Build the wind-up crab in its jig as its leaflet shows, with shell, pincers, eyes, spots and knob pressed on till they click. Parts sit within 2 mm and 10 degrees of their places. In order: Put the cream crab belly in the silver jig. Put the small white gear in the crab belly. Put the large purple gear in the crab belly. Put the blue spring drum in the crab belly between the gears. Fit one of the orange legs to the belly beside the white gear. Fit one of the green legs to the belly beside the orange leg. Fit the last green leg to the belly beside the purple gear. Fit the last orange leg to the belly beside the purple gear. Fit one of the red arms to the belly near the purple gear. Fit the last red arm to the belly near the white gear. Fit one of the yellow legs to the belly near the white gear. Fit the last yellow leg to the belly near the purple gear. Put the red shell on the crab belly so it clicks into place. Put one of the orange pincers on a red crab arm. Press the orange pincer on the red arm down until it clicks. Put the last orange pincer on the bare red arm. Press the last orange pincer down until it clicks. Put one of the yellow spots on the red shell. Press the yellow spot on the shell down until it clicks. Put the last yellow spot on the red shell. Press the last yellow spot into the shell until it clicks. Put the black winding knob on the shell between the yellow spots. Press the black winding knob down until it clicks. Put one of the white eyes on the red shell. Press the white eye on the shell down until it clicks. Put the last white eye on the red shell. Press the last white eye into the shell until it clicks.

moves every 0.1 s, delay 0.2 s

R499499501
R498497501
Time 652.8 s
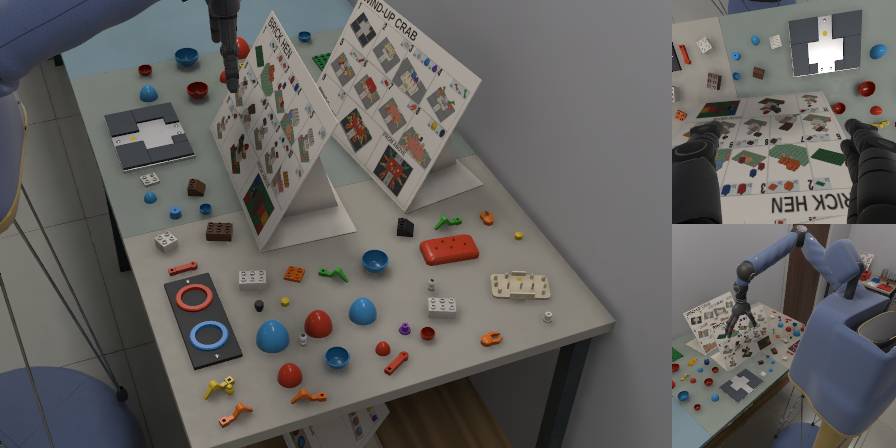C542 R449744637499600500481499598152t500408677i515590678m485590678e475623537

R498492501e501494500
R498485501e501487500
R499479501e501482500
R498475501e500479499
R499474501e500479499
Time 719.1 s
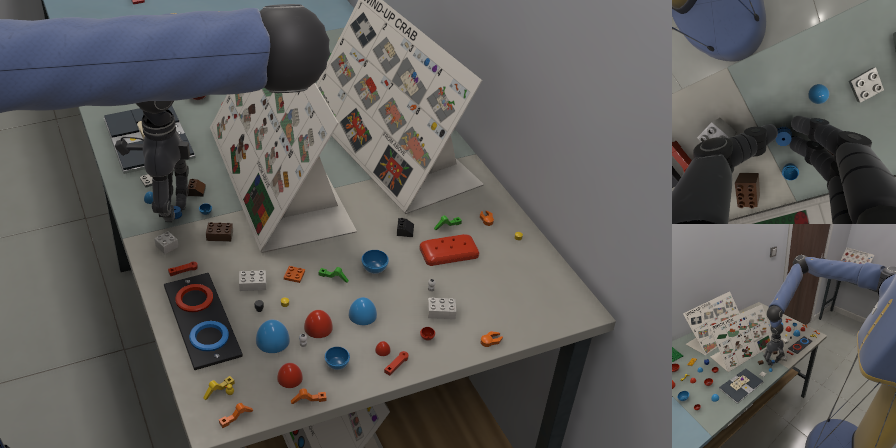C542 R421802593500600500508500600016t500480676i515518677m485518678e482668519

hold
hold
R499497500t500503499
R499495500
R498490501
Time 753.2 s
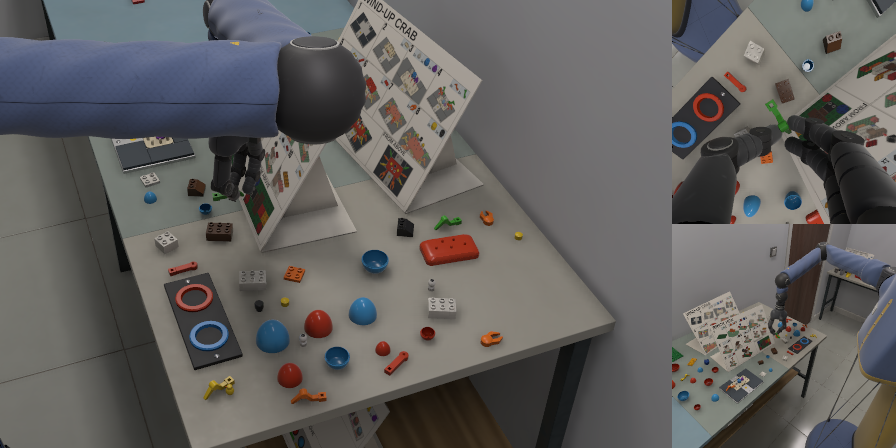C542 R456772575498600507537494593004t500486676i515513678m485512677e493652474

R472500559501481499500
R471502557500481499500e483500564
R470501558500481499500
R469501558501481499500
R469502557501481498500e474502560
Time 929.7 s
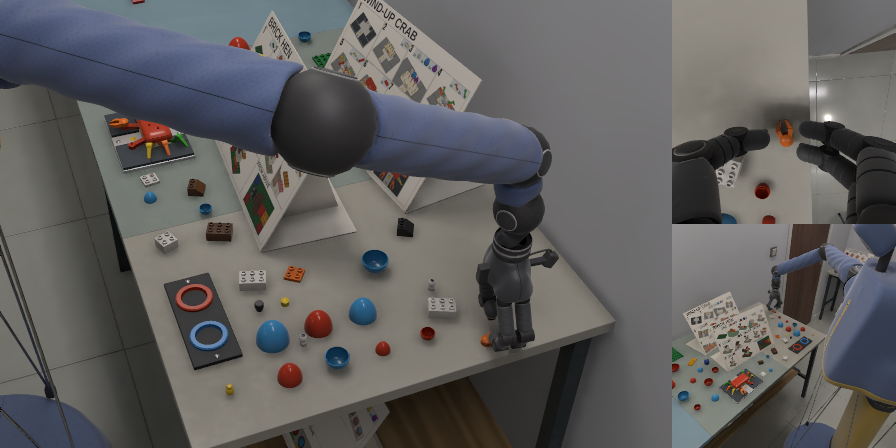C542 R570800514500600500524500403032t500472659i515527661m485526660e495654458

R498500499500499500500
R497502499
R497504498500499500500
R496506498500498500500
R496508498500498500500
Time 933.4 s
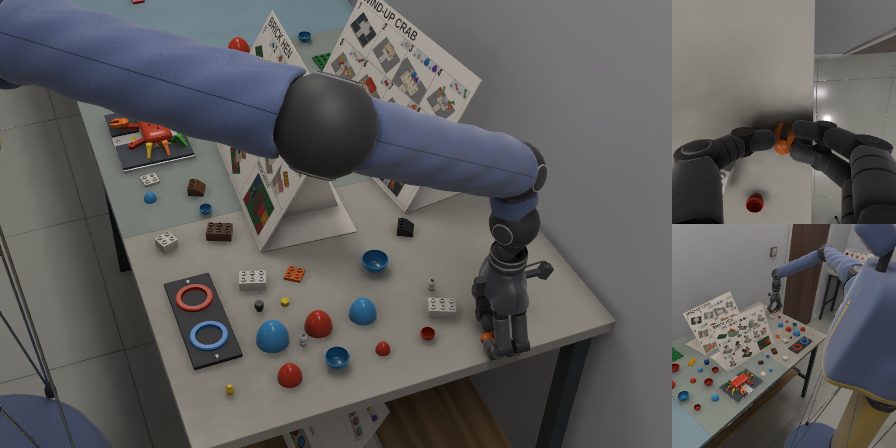C542 R569806513500600500527500404017t500479658i515518660m485518660e496656460

R495484502
R490479505500501500500
R483474509500502500500
R474468513500505500500
R466466517499509500500
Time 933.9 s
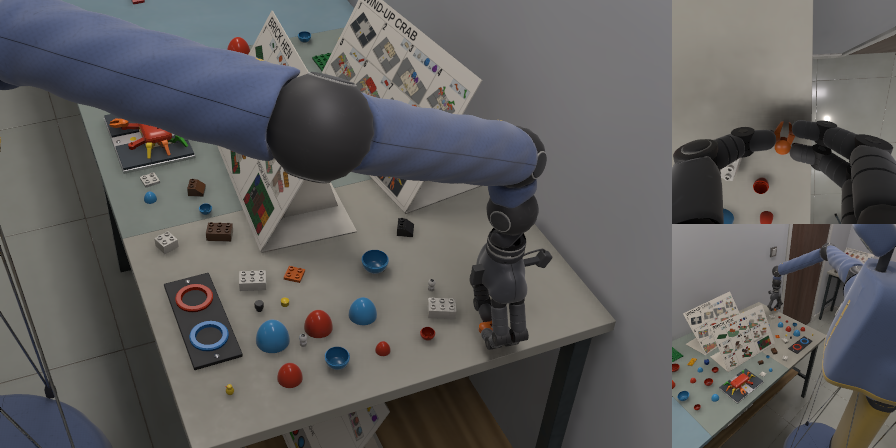C542 R567799514500600501526500403017t500479658i515518660m485518660e494654455

R458466521499513501500
R451468523500516501500
R447471524500519501500e493495488
R445474523500522501500e494496491
R443477523500524501500e494498491
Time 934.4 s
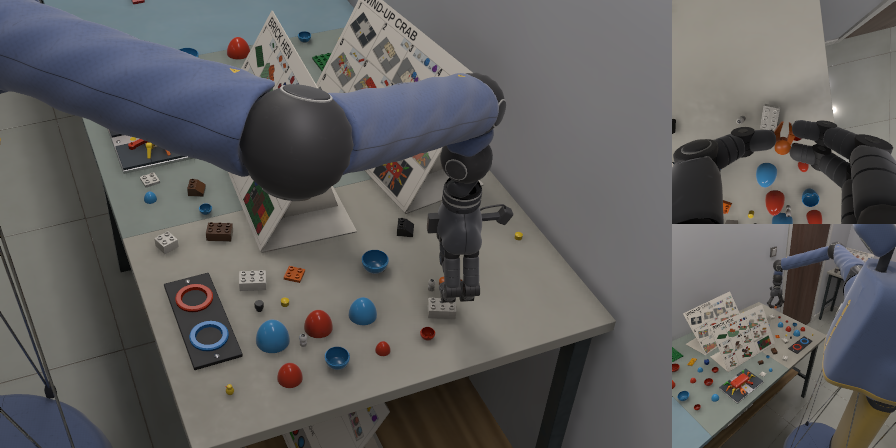C542 R548782524501600500507500400016t500479658i515518660m485518660e488651443

R441481522501525502500e495500493
R440483522502525502500
R439486521502525502500
R438489521502525502500
R439491522502524502500
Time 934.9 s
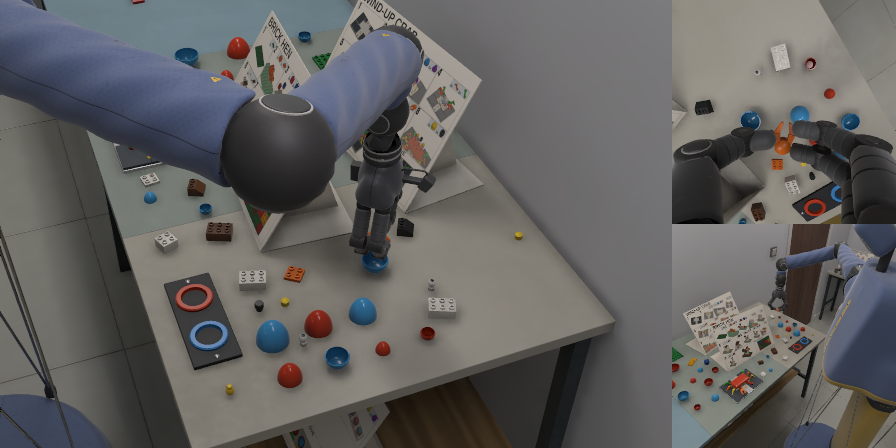C542 R517770537501600502462502408016t500479658i515518660m485518660e484650438

R439494524502524503500e507497512
R439496526501525504500e512495521
R441498529500525504500e517494530
R443500532500524503500e521495539
R445500536500524503500e524494552
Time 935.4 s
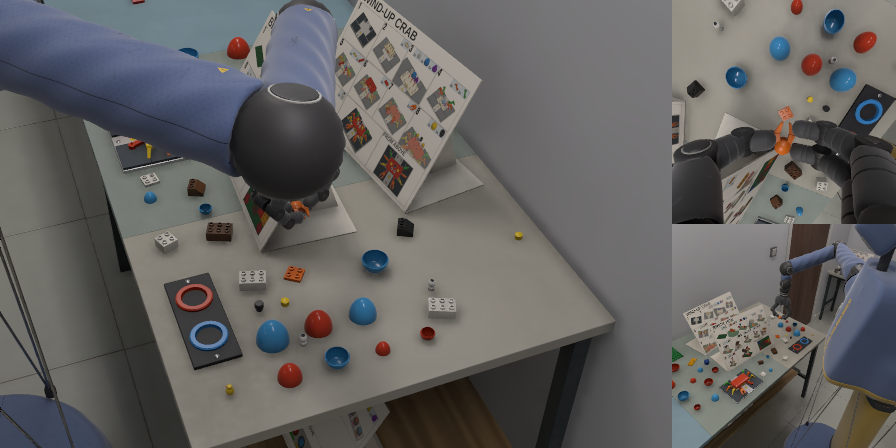C542 R483765549500600505424503436016t500479658i515518660m485518660e488649444

R446501538499524503500e525496561
R449504539499523503500e523497567
R453504538499522503500e518499570
R458502537499520502500
R461505536498519501500
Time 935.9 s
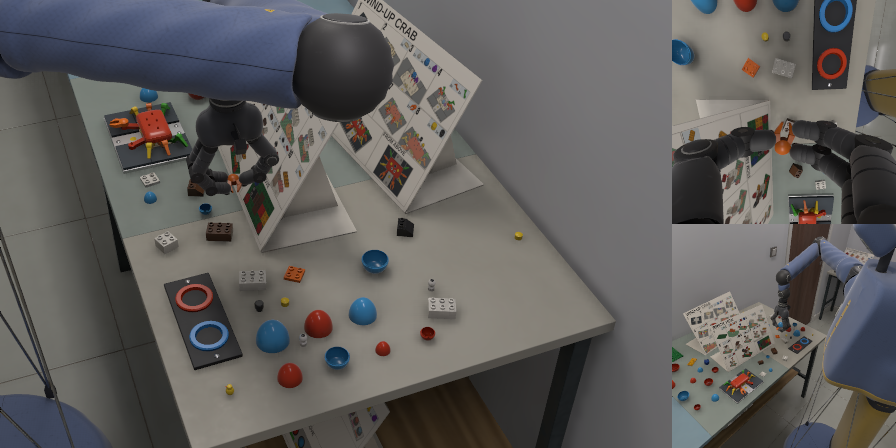C542 R454767569499600504403500477016t500479658i515518660m485518660e502646477

R462505536499519500500e506505570
R463505537499519500500e501505570
R463506537499519500500e497504569
R462507540500519500500
R462508543500520500500
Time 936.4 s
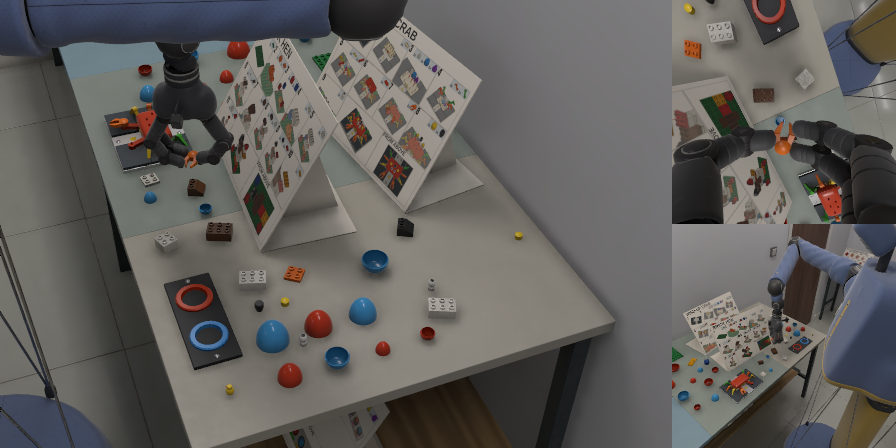C542 R433770590499600501401499515016t500479658i515518660m485518660e507646521

R461511544500521500500
R460513546500522500500e481514566
R461516546500520500500i500497499m500497499e478517561
R462518546501516500500e476522554
R465520541501512501500e475510549
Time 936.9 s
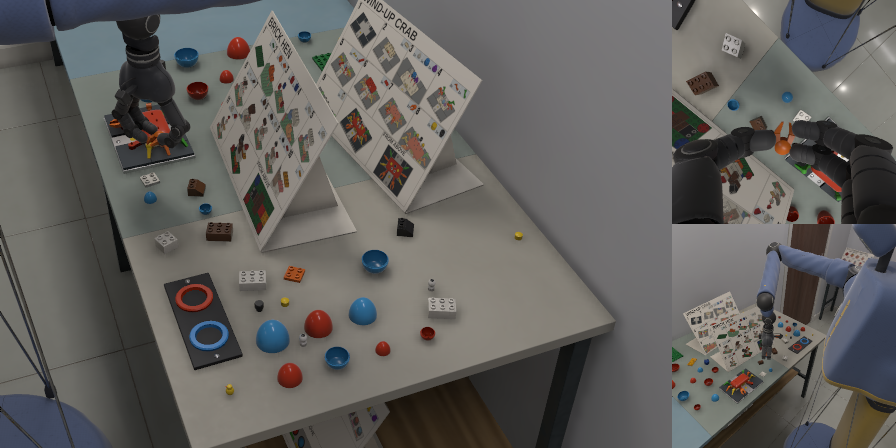C542 R410777617499600499417500556016t500479658i515518660m485518660e495654571

R471520537501509500500e475499546
R477520530501505500500e478507534
R482520522501502500500e486516520
R489517514502501500500e493515509
R493514507
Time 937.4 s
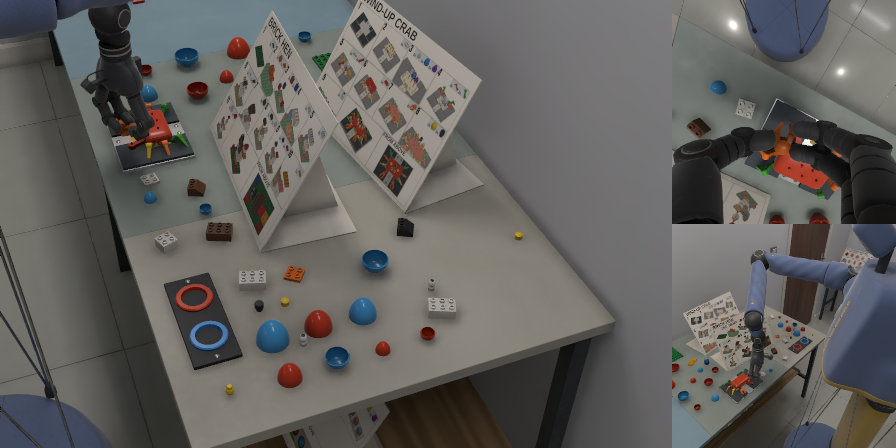C542 R395788636499600499429500570016t500479658i515518660m485517660e482658593

R497508504
R498504501
R498501500
R498500500
hold
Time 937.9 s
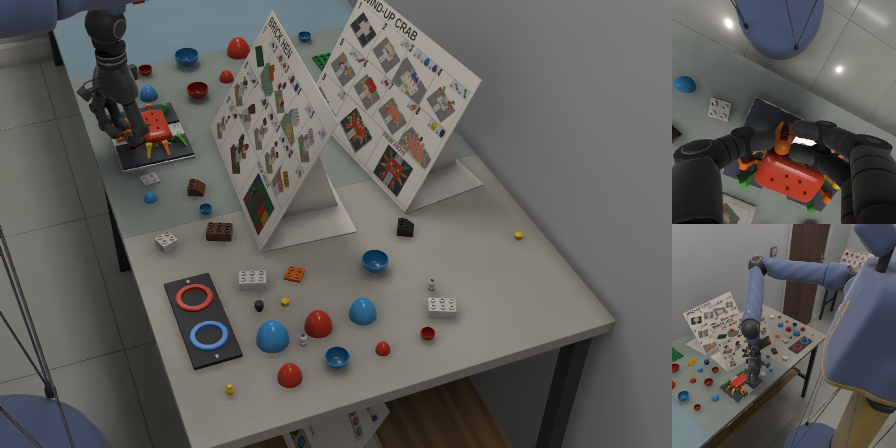C542 R391795641499600500429499571016t500479658i515518660m485517660e479663597

hold
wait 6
R499500500
hold
hold
hold
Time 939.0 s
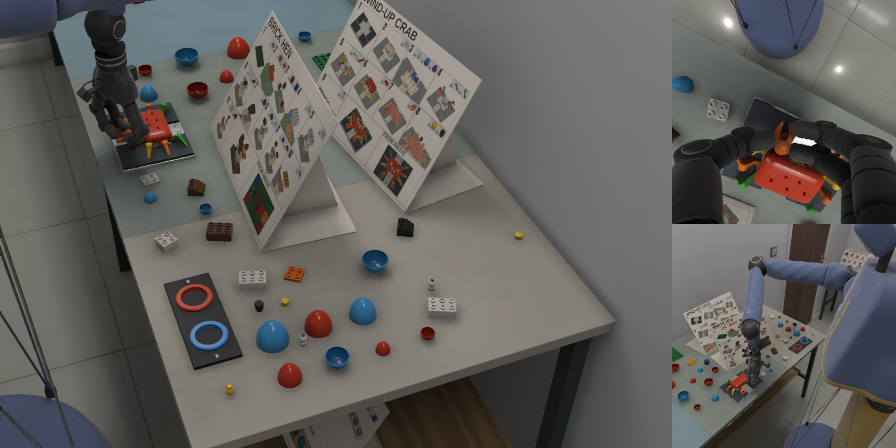C542 R391795641499600500429499571016t500479658i515518660m485517660e479664597

R499501500
R499503501500499500500
R499506502
R500508502500499500500
R500508501
R499506501501499500500
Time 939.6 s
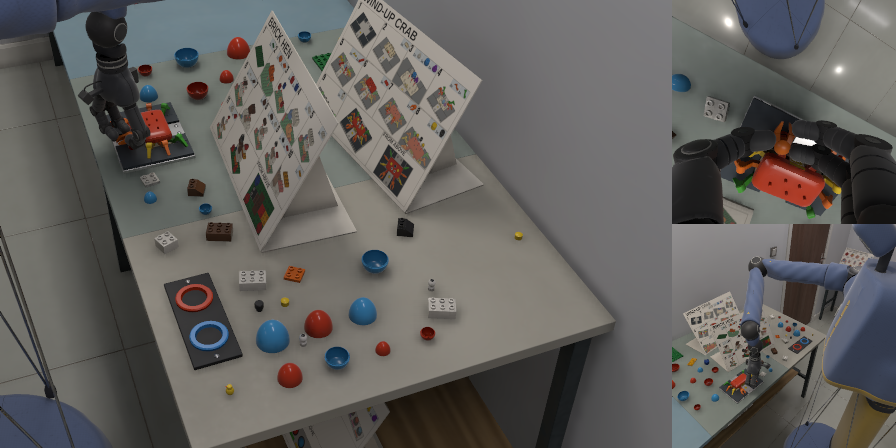C542 R391797641499600500429499570016t500479658i515518660m485517660e479665597

R498504500
R498502500
R499500500
hold
hold
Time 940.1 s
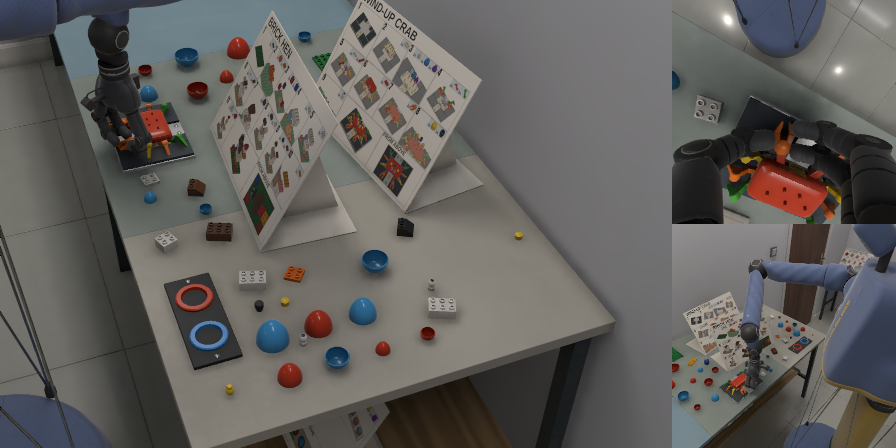C542 R392801642499600501428498569016t500479658i515518660m485517660e479668597

hold
Rt500501500i500498499m500499499
Rt500499500i500499500m500499500
Rt500498500i500502500m500502500
Rt500497500i500503500m500503500
Rt500496500i500505500m500504500
Ri500505500m500505500
Rm500504500
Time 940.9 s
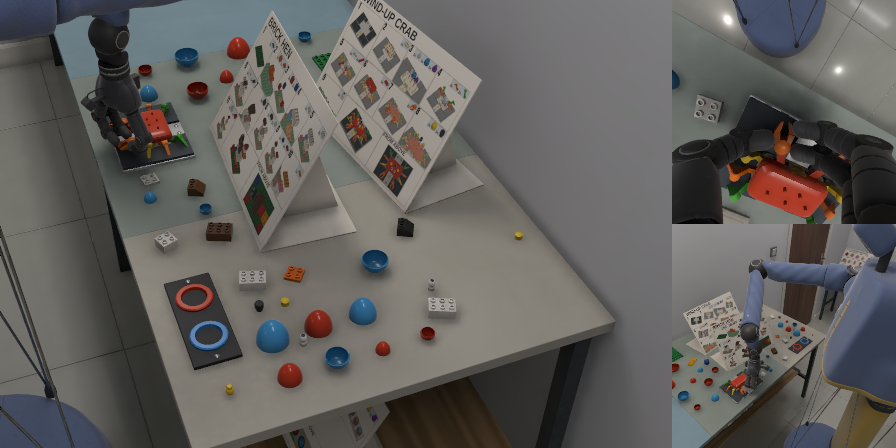C542 R392801642499600501428498569020t500477659i515519660m485519660e479668597

Rm500503500
hold
hold
R499498500
R499496500
R498493500
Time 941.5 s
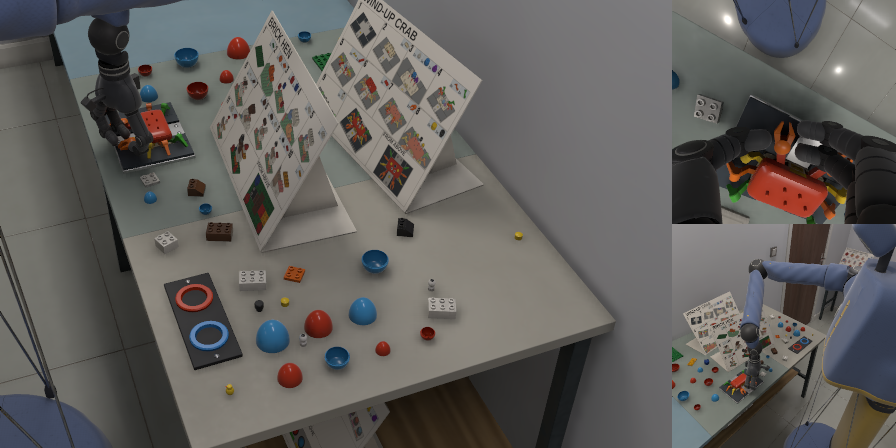C542 R392801642499600501428498569028t500474659i515524660m485524660e479668597

R498491500499500499500
R498491500
R498492500
R499495500
hold
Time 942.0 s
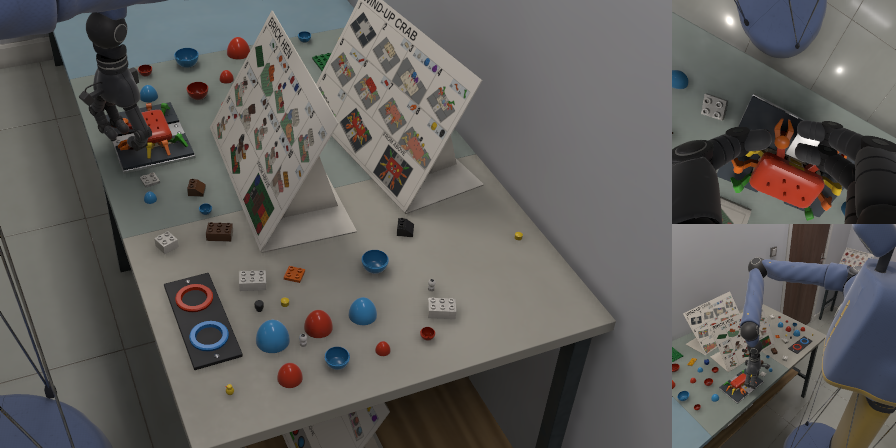C542 R392797642499600500428499569028t500474659i515524660m485524660e479666597

hold
hold
R501499497
R504499494
R507499491e506497491
R508499489
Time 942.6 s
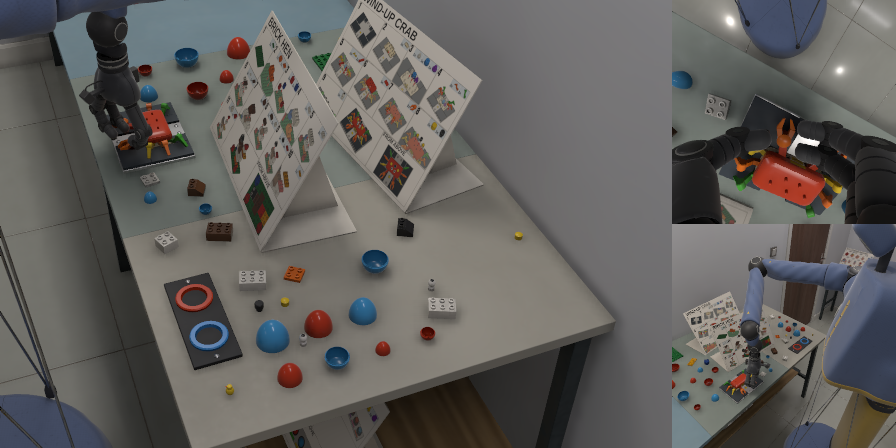C542 R392797641499600500428500569028t500474659i515524660m485524660e479665597

R506500492
R503502495
hold
hold
R498502500
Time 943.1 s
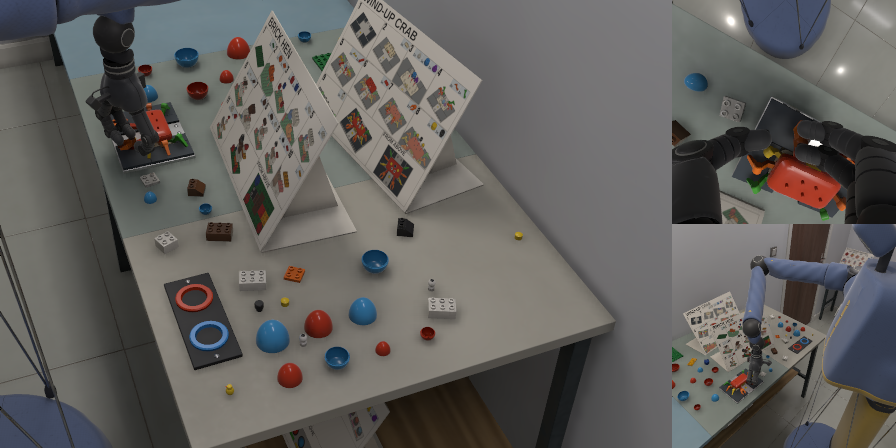C542 R396797637499600500428499569028t500474659i515524660m485524660e482664593

R498506500
R498508500
R499509500
R499511500499500499500m500503504
R499512499m500504506
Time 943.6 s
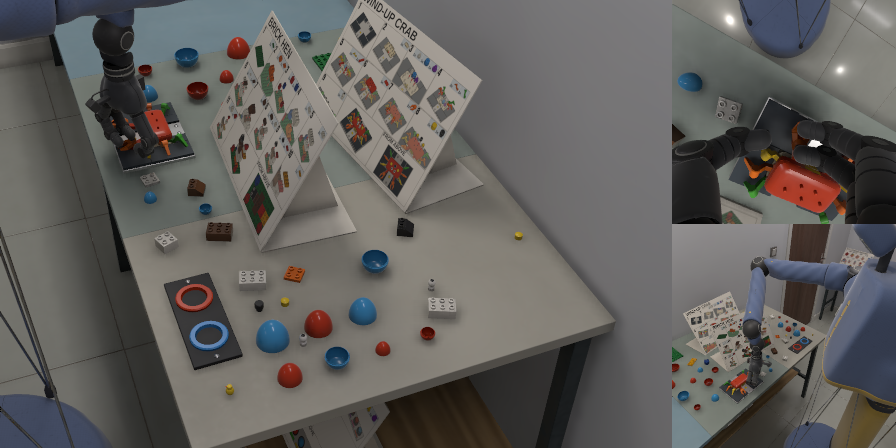C542 R395799637499600501428499569027t500474659i515524660m485522656e482666593

R500511498m500506508
hold
Ri500501501m500507510
R501507497m500508511
R502491496m500509512
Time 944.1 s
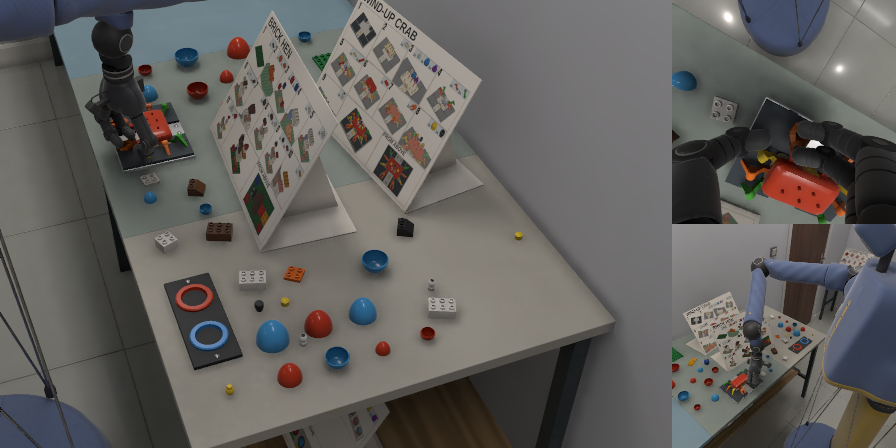C542 R395800638500600502427498569026t500474659i515524659m485520653e482667593

R502476496i500501501m500510513e503479500
R496479503m500508508
R490489510m500498498
R487496511m500494494
R489497510
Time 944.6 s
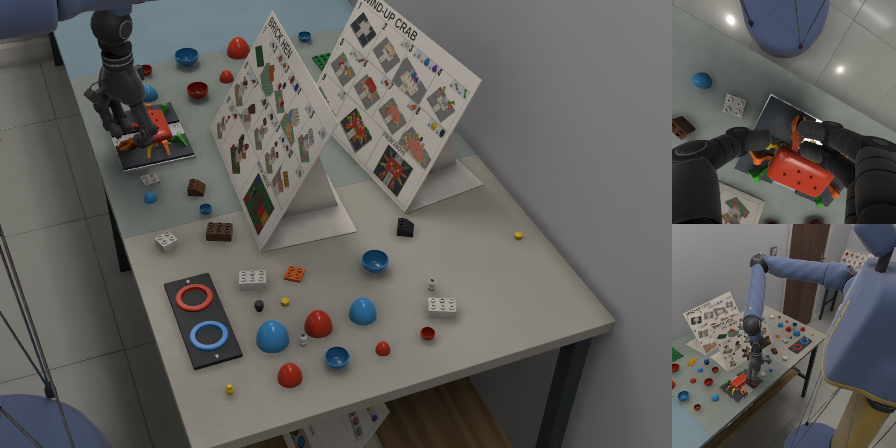C542 R394793639500600500428500569031t500474659i515525660m485530666e481661595

R494499506
Rm500499499
hold
hold
hold
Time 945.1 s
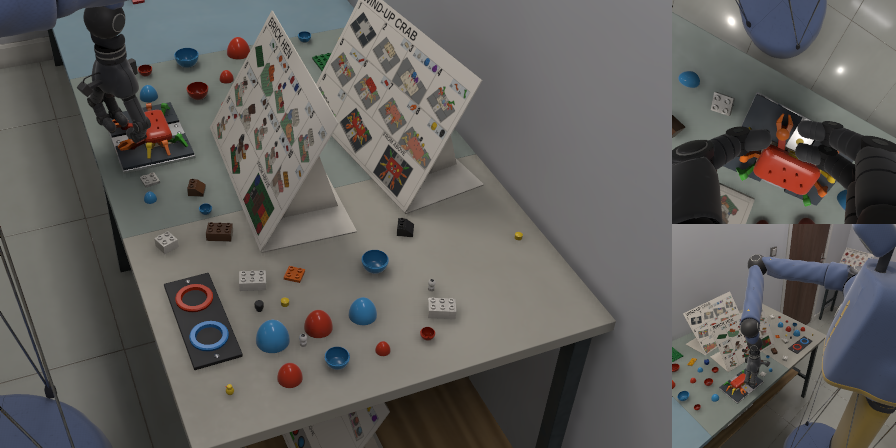C542 R392793642500600500428500569029t500474659i515525661m485525661e479661598

R498497500i500499500
R499495500t500501500m500499500
R501491498
R503486496
R510482491
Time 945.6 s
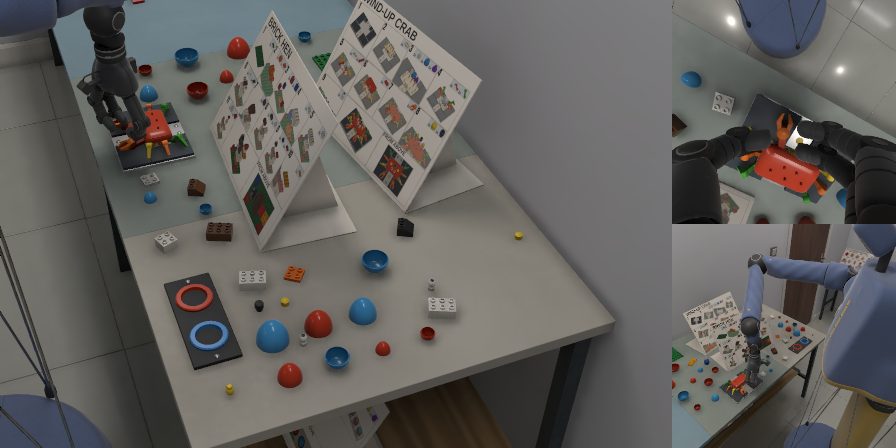C542 R392791641500600500428500569028t500474659i515524660m485524661e479661598

R518479485e517480477
R527478477
R535479470
R542483463
R545486459500501500500e532486431
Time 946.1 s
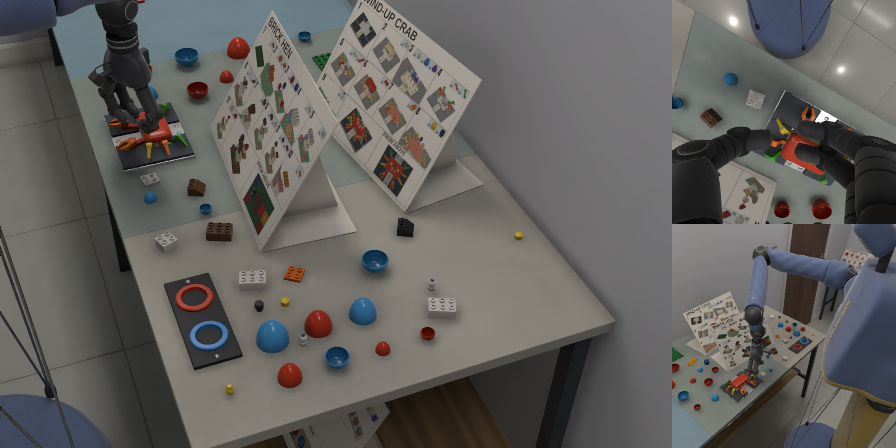C542 R405780631500600501428500569027t500475659i515524660m485524660e490650582

R544489458e528486429
R543491458500501500500e523490427
R540492458e520493423
R540493456500501500500e515495420
R539494456e510498420
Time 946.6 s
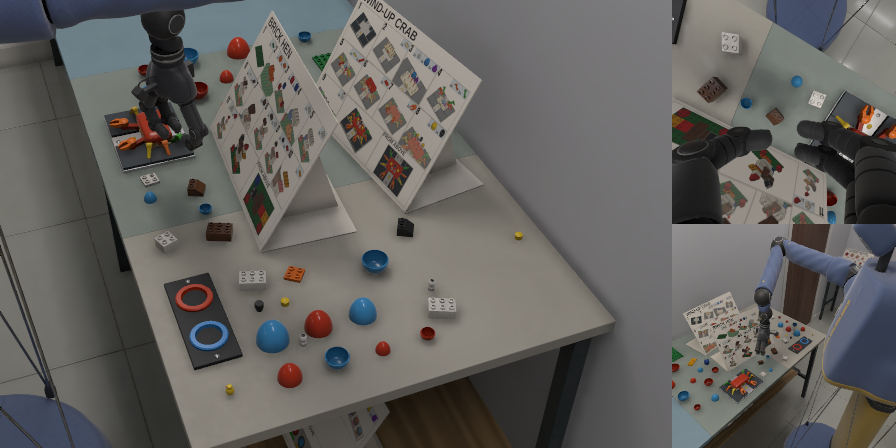C542 R428775610499600502428498570027t500475659i515524660m485524660e502644550

R538494457499501500500e505499422
R536495457499502500500e500499423
R537496456e496500419
R538495455500501499500e490502420
R538495455500501499500e485503423
